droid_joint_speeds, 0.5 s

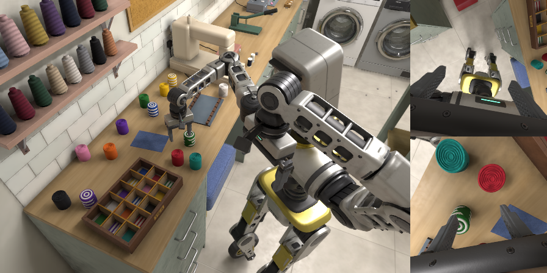R joints 84 110 -90 128 -92 84 -69, 247 -437 113, 0 0 -100, 100 -4 0, 73. L joints 157 26 -102 93 -29 106 -111, 267 83 482, 0 0 -100, 0 -100 0, 110. Torso joints 469. Base. Camera 582 379 993, -34 -61 -71, -88 48 1

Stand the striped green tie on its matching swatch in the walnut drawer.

[0.01, 0.29, 0.01, 0.05, 0.02, 0.02, -0.95, 0.34, 0.00, 0.00, 0.00, -0.01, 0.00, 0.00, 0.00, 0.00, -0.002, 0.000, 0.000, 0.000]
